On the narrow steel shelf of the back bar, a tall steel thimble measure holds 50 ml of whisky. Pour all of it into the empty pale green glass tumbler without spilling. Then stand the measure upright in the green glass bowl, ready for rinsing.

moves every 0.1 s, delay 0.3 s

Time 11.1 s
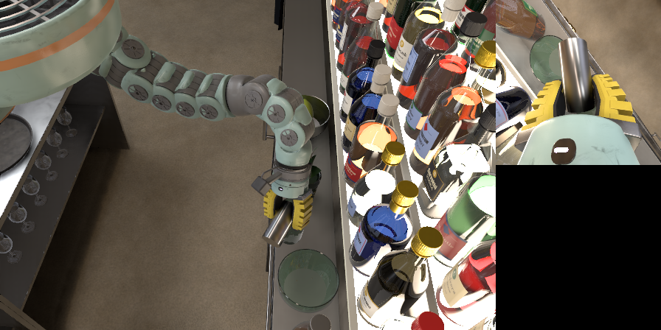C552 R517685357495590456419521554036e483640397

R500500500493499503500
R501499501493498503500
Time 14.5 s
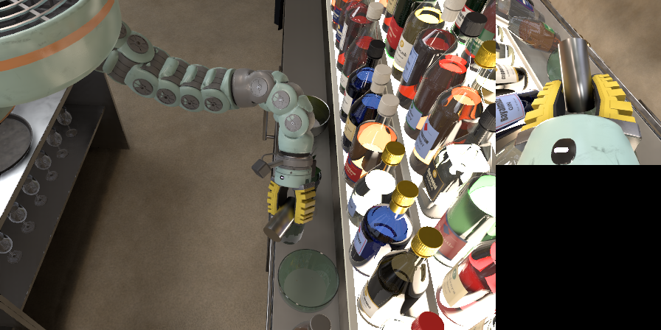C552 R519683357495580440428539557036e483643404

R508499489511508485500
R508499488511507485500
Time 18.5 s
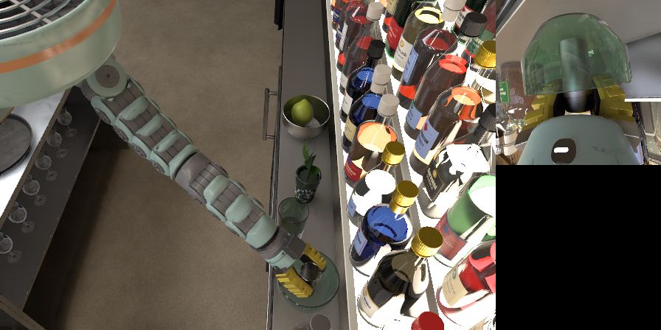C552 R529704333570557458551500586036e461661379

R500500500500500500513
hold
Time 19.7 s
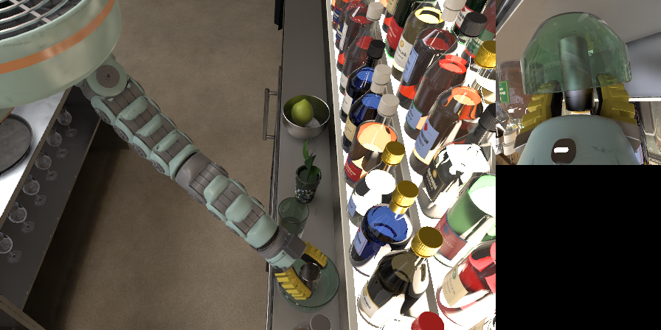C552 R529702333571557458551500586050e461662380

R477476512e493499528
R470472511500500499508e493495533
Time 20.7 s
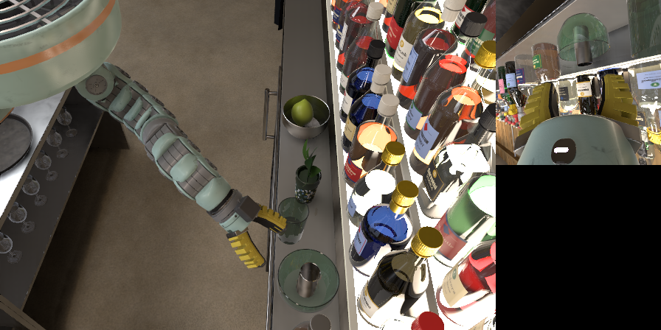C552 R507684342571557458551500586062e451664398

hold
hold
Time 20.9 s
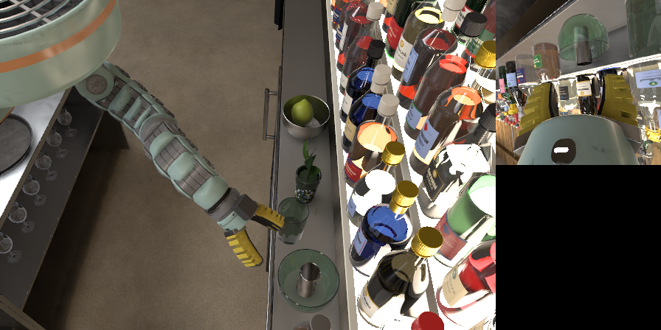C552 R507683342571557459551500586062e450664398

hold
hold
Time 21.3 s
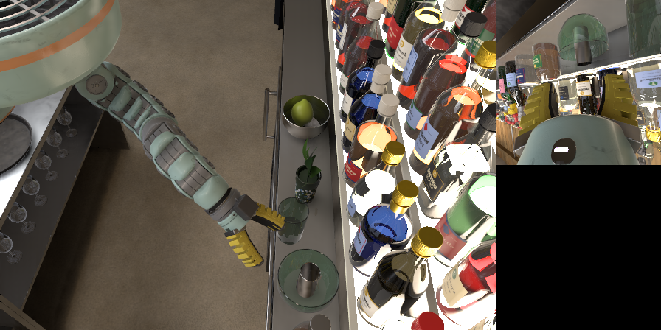C552 R507683342571557459551500586062e450664398

hold
hold
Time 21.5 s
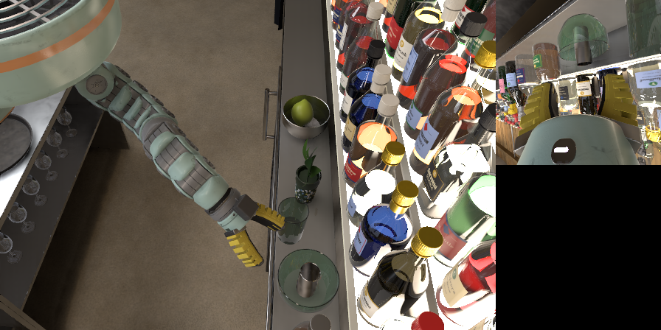C552 R507683342571557459551500586062e450664398

hold
hold
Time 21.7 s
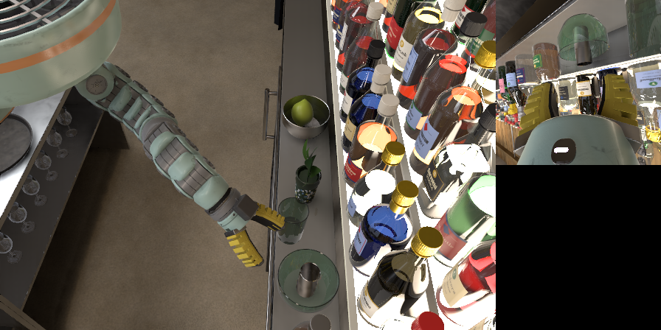C552 R507683342571557459551500586062e450664398

hold
hold
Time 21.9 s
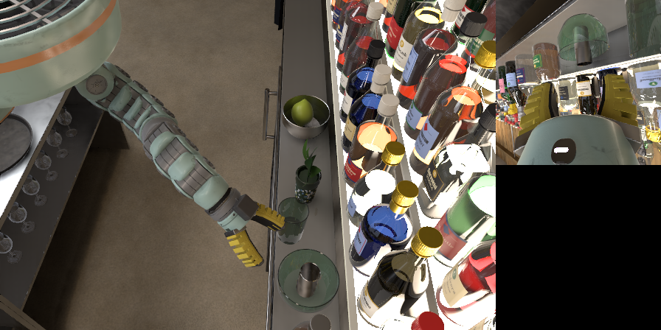C552 R507683342571557459551500586062e450664398

hold
hold
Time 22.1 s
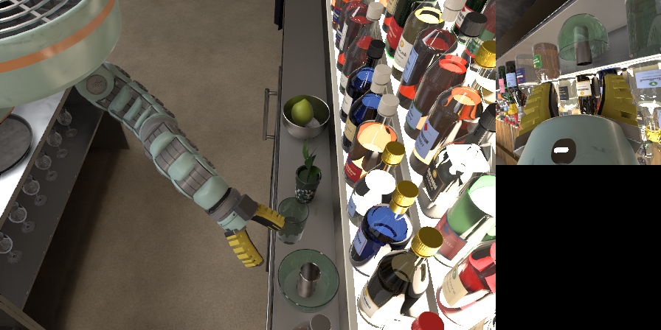C552 R507683342571557459551500586062e450664398

hold
hold
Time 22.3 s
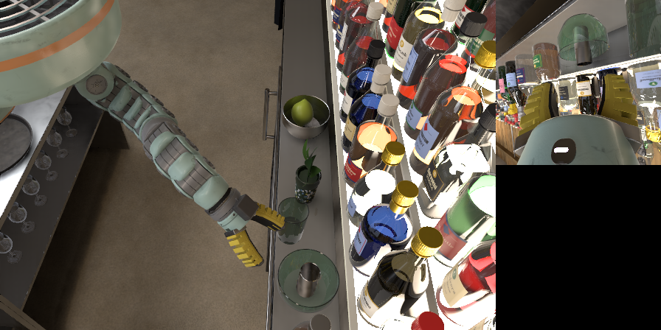C552 R507683342571557459551500586062e450664398

hold
hold
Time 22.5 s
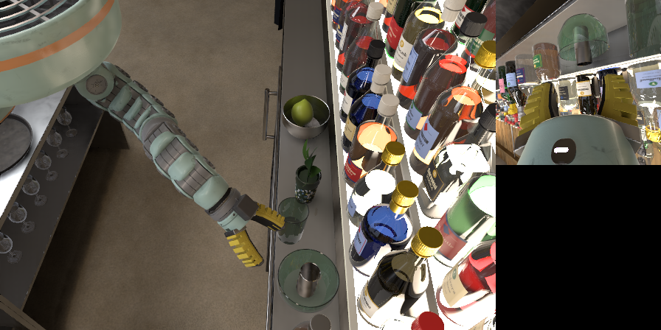C552 R507683342571557459551500586062e450664398

done
